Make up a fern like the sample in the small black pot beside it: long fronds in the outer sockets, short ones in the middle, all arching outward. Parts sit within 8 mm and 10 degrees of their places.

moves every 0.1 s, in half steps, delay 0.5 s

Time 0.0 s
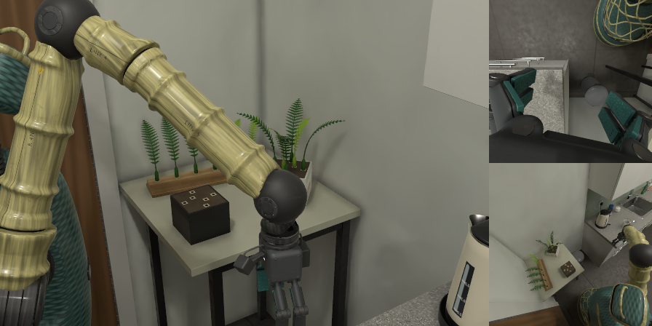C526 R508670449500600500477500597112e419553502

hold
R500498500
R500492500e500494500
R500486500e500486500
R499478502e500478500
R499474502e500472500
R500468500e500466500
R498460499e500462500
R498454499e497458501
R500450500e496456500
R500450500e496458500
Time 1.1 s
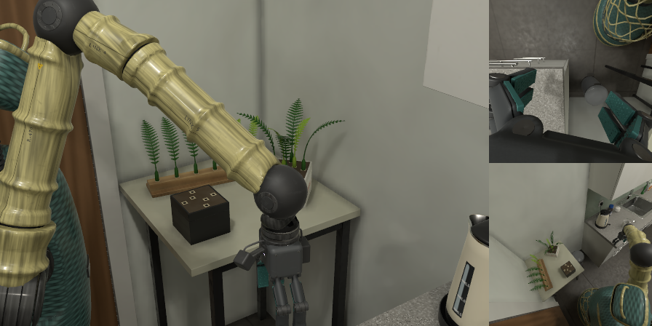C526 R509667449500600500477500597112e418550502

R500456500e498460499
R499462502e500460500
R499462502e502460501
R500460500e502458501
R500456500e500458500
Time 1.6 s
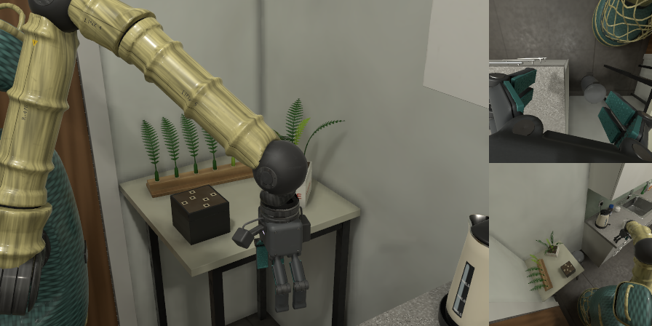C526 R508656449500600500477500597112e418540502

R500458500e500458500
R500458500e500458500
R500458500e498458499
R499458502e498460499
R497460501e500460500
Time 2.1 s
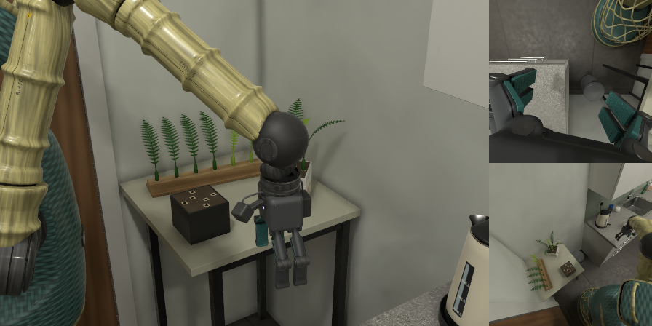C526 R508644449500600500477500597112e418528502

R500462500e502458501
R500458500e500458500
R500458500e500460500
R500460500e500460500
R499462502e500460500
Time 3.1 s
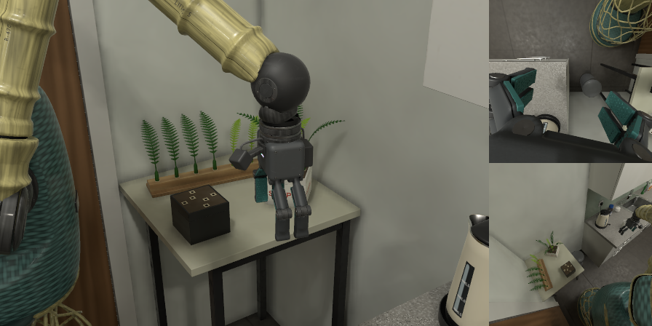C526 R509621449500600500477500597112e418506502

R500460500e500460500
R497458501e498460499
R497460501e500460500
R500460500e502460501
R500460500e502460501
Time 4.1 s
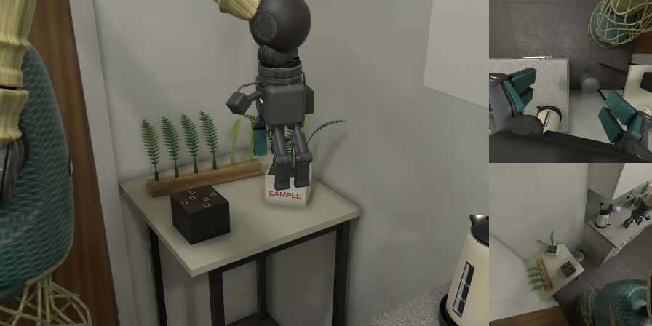C526 R508599449500600500477500597112e418483502

R500460500e500458500
R499460502e500458500
R499462502e503458499
R500468500e504460500
R500476500e504468500
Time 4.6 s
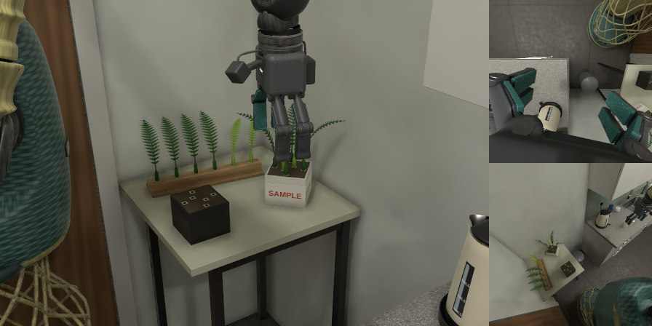C526 R509588449500600500477500597112e418472502

R500482500e502480501
R500488500e500490500
hold
hold
hold
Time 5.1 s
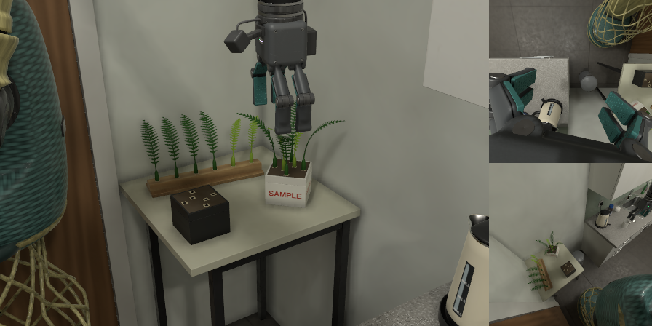C526 R509577449500600500477500597112e418461502

Re494494487
Re488486465
Re484482451
Re487484456
hold
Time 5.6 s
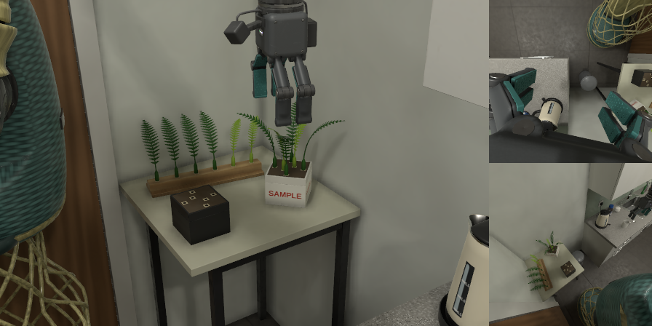C526 R509575449500600500477500597112e419458502

hold
hold
hold
hold
hold
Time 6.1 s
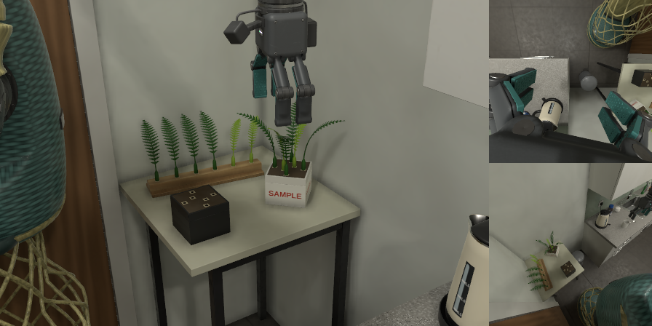C526 R508575449500600500477500597112e416455493

B500500504
B500500514
B500500528
R500500504 B500500540
R500500506 B500500550
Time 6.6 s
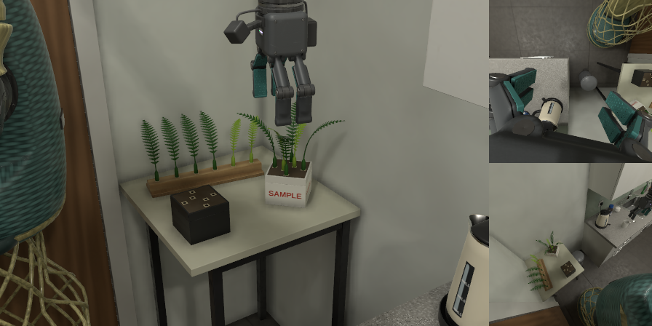C526 R509575449500600500477500597112e416454493

B500500560
R500498504 B500500567
B500500572
B500500574
B500500575
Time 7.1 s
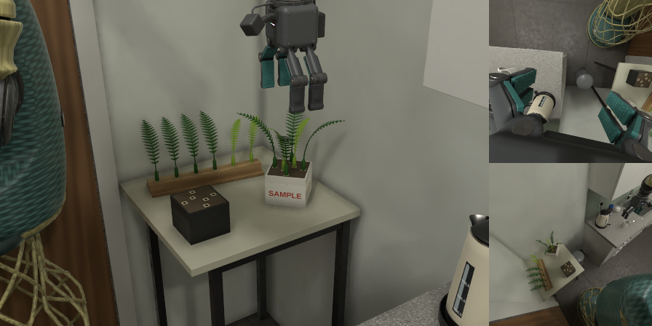C526 R514575465500600500467499595112e417454497

B500500572
B500500567
B500500560
B500500551
R499500497 B500500540
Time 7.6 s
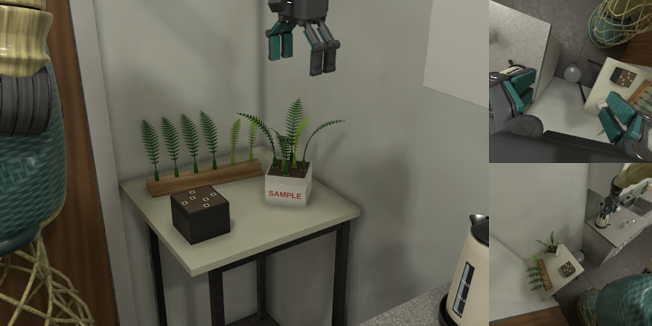C526 R521575510499600500444500583112e419454515

R500500496 B500500528
B500500515
R500498496
hold
R501500498
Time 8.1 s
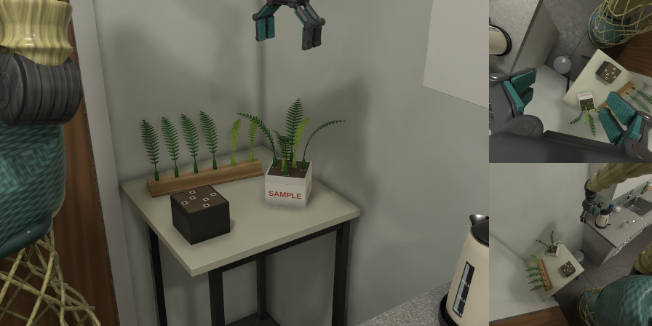C526 R517575549499600500426500568112e417455532

hold
hold
hold
hold
R495508507501498498460
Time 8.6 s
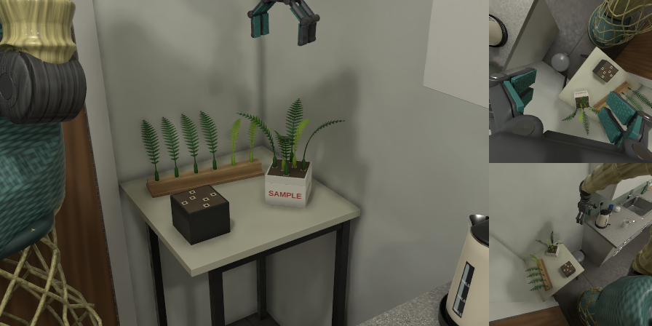C526 R516575554500600500424500565112e415454535

R493520519503494497460
R486538537506490496460
R479556554507486494460
R472574568510480491460
R466584579514478490470e536504501
R462590584516478491500
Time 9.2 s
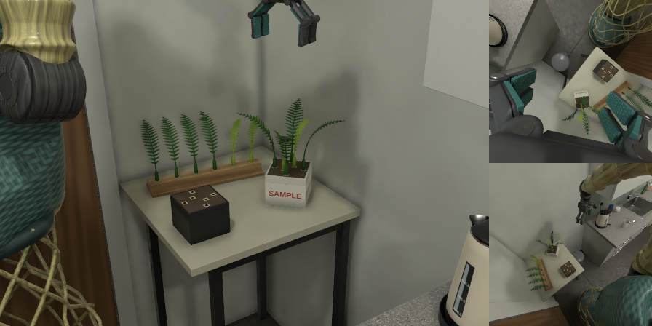C526 R516576555500600500423500564111e416454535

R462590584515478493500
R462590584515478493500
R462590584515478493500
R459592585517478496500
R459592585517480496500
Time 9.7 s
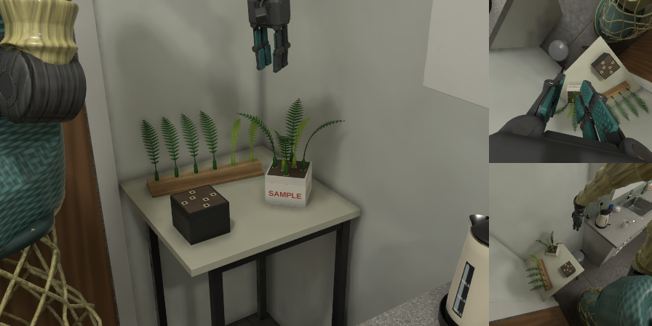C526 R509593570506599508414500552027e421455536

R460590583514482497500
R458590582514482497500
R458592582514484497500
R459592581513486499500
R461592581513486499500
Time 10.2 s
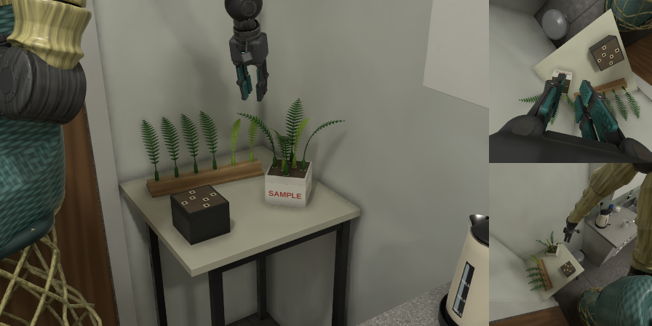C526 R499618593508597523406500533028e443461538

R461592581513488499500
R460592583511488500500
R462592584509488499500e557606558
R464592585507490498500e542606563
R465592585506492500500
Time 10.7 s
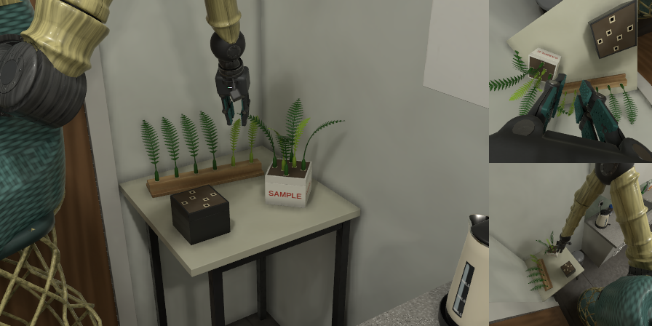C526 R489640613507594533402500519028e471479547

R467590586504492500500
R471586587503492497500
R472578584503492499500
R476568574503494499500
R485554561501496498500
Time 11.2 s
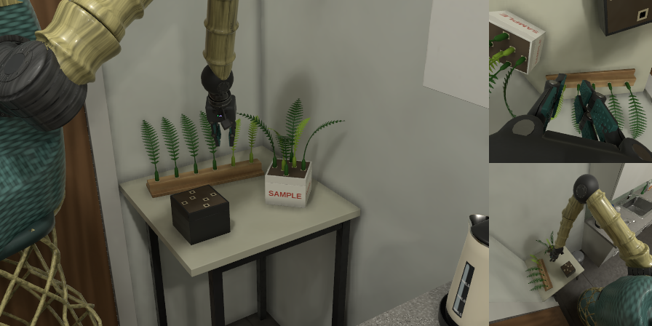C526 R477668638503591542400500507028e486506565

R490540548501496498500
R492526533
R495514519500498500500
R499506508
R499504502
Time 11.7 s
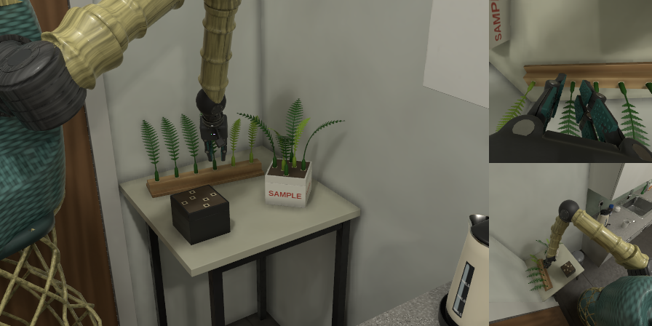C526 R469690661501590544400501500028e482530585

hold
hold
hold
R497510503
R493522506500498500500
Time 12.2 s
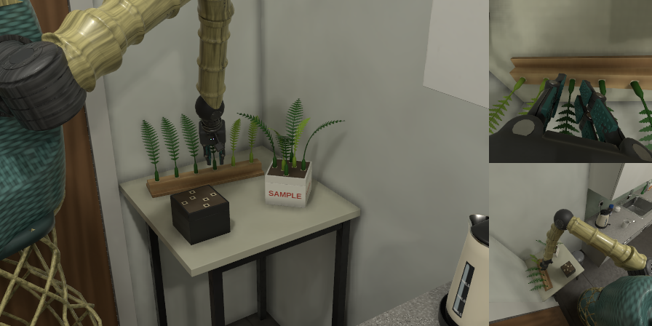C526 R468697669500590543400501497028e477537592

R494530511
R495530513500498500500
R498526512
R500518511500500500494
hold
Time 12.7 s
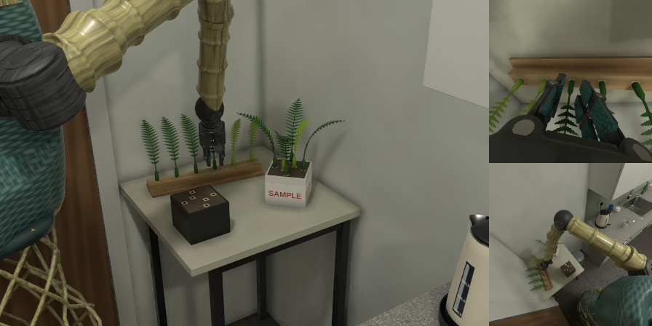C526 R467699669500590544400501497028e477538592

R499504502
R500500500501500498478
R500500500
hold
hold
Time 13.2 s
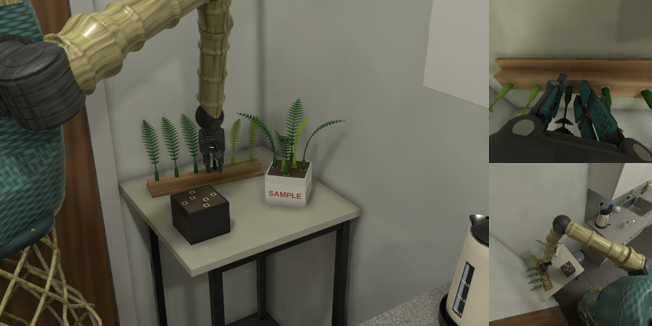C526 R466706672499590543400501496022e476545595

R500498500
R500492500
R499486502
R499474502
R499466502
R499468502
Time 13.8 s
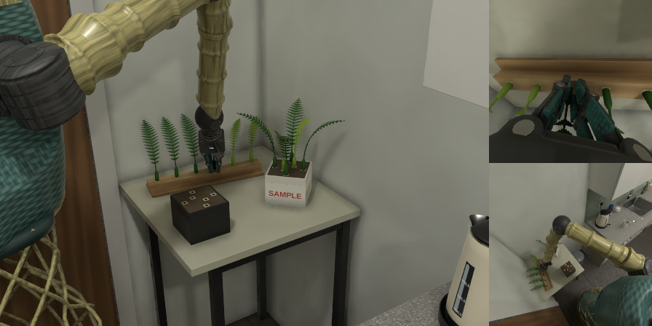C526 R466706672499590543400501496011e476546596

R498478499
R498490499
hold
hold
hold
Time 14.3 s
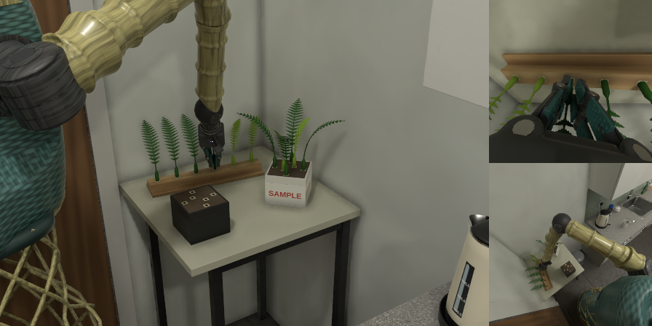C526 R466700673500590544400502496011e474541595

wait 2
R497492492501504503500
R493484480503512503500
R489470462506522502500e534476466
R481458443509530505500e548470452
R476448429511540506500e548464446
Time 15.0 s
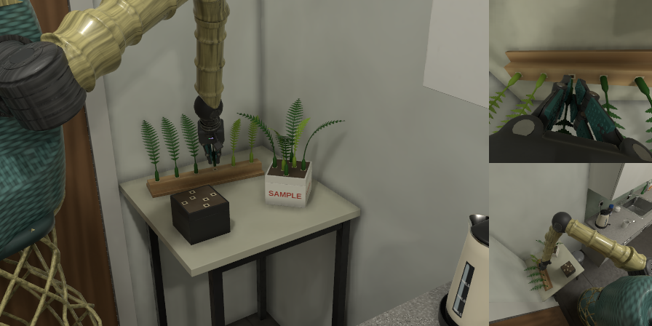C526 R466698673500590543400502496011e474538595

R472442421511548504500e545464444
R470444420509552504500e536470451
R471446425509554504500
R471454429508554501500
R471458435506554500500
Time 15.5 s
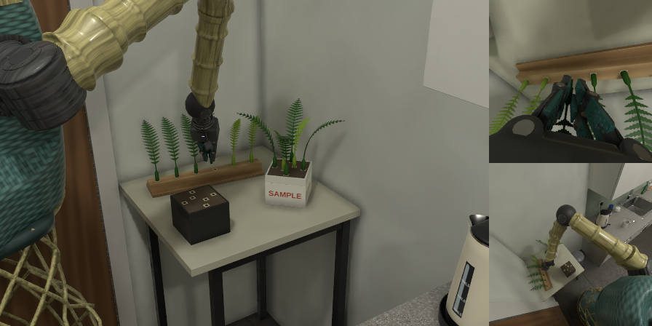C526 R463690663506588548401498515011e481533588

R471462442504554500500
R473466447503554499500
R475470452503556499500e477492517
R476474457503556499500
R478478462500556500500
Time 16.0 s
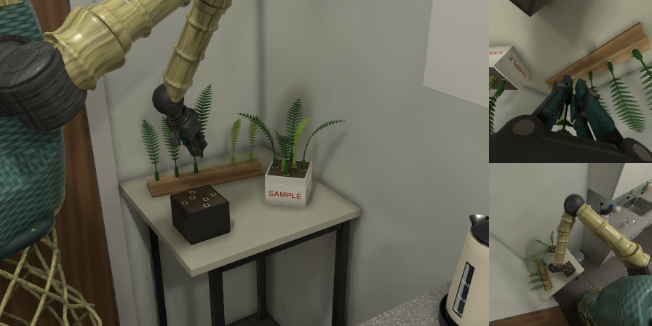C526 R456675642528584547421492560011e489525576

R478482468500556500500
R478484473500554500500
R480486473500554500500
R483488477499556502500
R484490479497556501500
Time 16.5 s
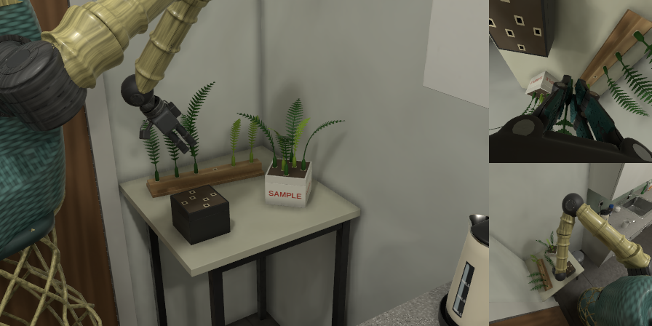C526 R450667629547582532456490589011e484521578

R484492481497554501500
R483496483499554502500
R484496485499556502500
R488496487499556502500
R490498488501554503500e521526495
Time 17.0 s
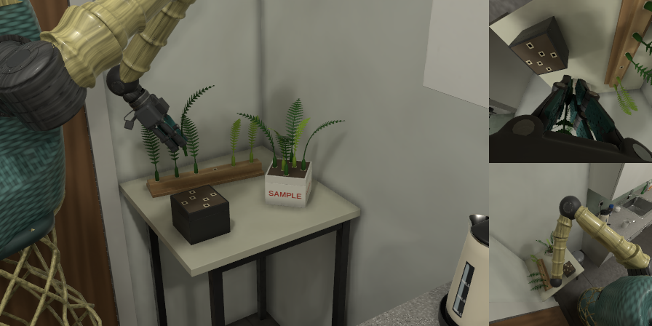C526 R444662620556583502511490599011e480522582

R492500488501554503500e528522489
R493502489499554504500
R493502491500554504500
R493502491501554503500
R495504490501554503500
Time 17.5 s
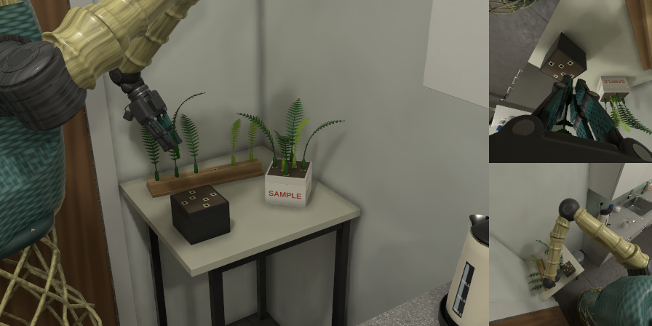C526 R440660615549583474559491580011e481526583

R497506490501554503500
R499506491501554503500
R500508489501552503500
R502510490501552503500
R504510489503554503500
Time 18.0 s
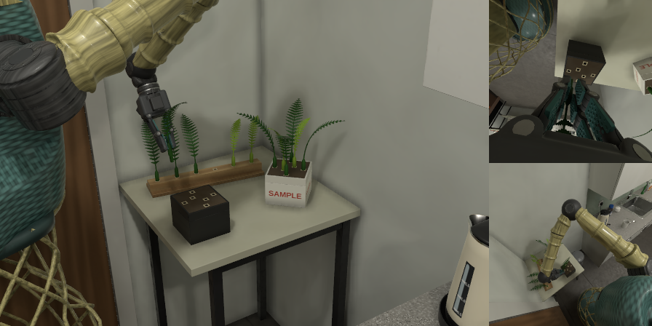C526 R438661612528584454591492540011e489531580

R506512489504554501500
R509514488504554501500
R509516486504554501500
R512518485504552501500
R516520485504552501500
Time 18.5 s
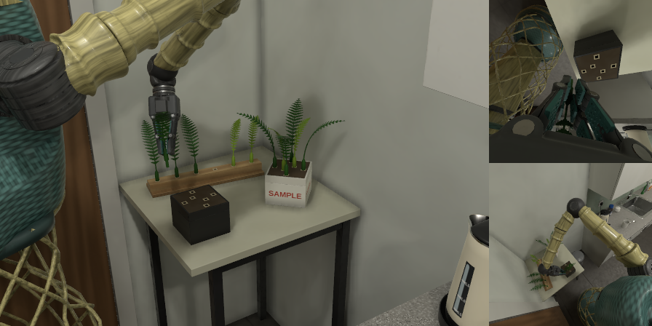C526 R438663610500585448599494490011e498535572

R519524484504554501500
R521528478504554501500
R526530476504552501500
R531532475503552499500
R531534473503548499500
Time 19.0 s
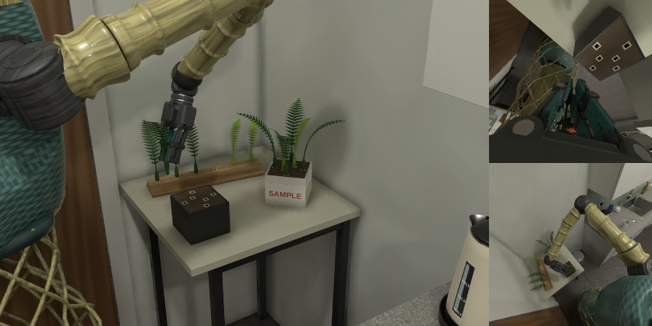C526 R441667607477587456584495447011e509538559

R531534473504542500500
R528532476503534499500
R527526480503526499500
R518518487501516498500
R509510493501510498500
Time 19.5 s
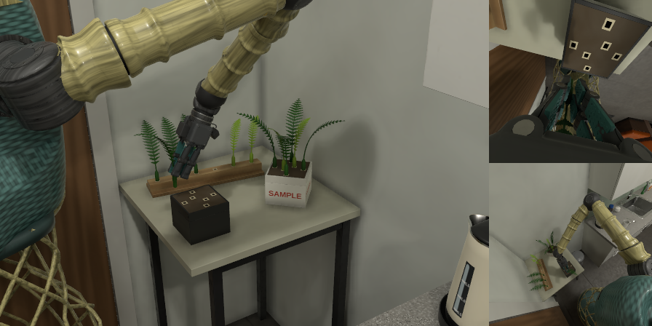C526 R448676600457587477543498410011e520542542

R504504495
R501502496
R500500500500500500500
hold
hold
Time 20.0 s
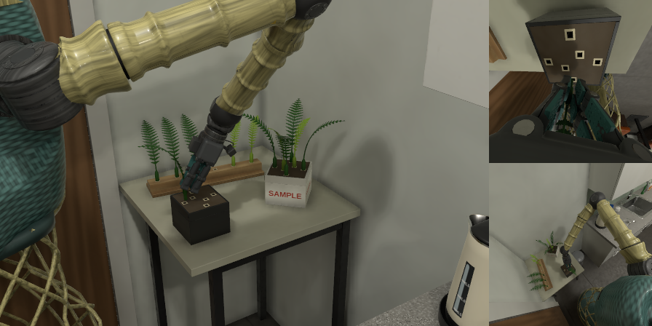C526 R455683595454588491519499402011e525544531

R498500499
hold
hold
R498500499
R493500497
R489500496
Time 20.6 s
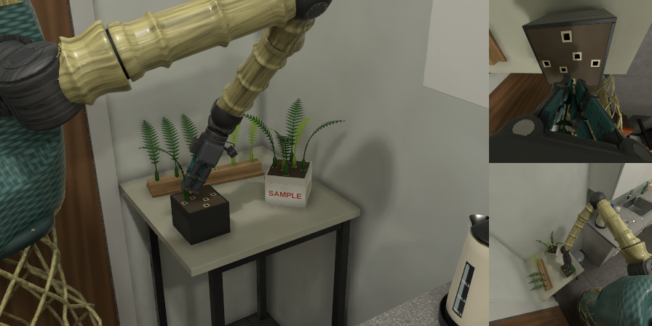C526 R456683595454588491518500402011e525544530

R493504497
R498508499
R500510500
R500510500
R498512499
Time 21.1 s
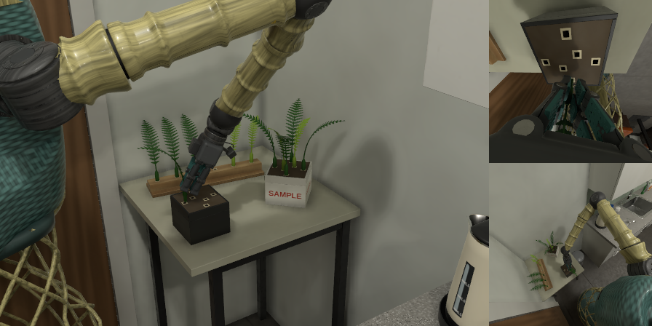C526 R454683594454588491518499402011e525544530

R497512501
R497510501
R498510499
R498512499
R498510499
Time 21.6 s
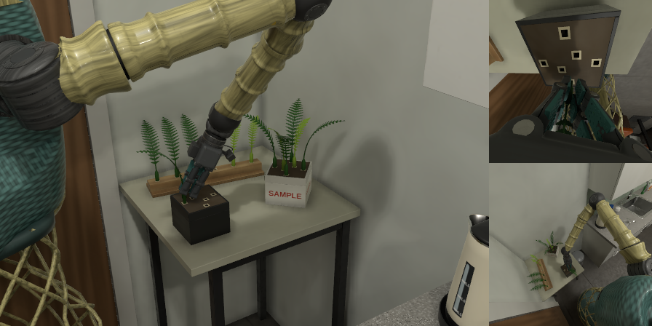C526 R454686594454588491518500402011e525545531

R498506499
hold
hold
hold
R498500499500498500510
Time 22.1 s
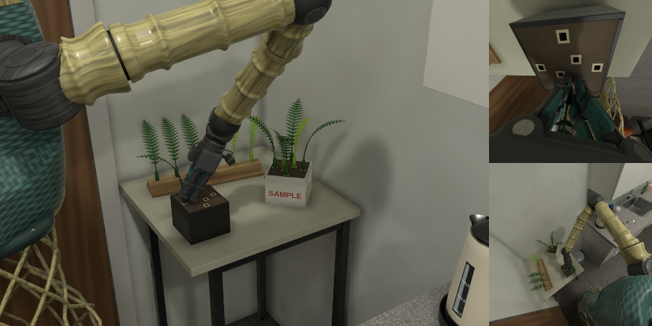C526 R454689594454588491518500402011e525547533

R498500499500498500507
R500500500500500500500
hold
R502494501
R507486503
R516474504
R524460505501498498500
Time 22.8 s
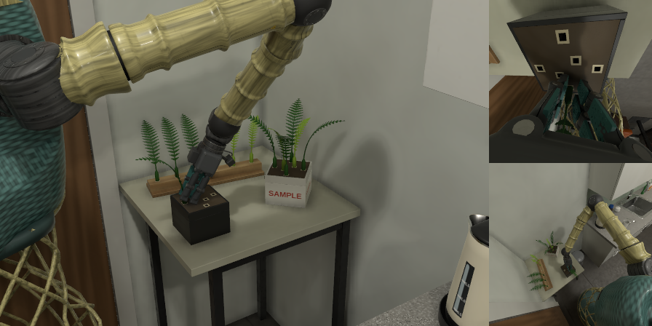C526 R454690594454588491518500402020e525548533

R532454501503494493510
R537454497504488484500
R543454499507480477500
R550454504511472470500
R550458508514466469500
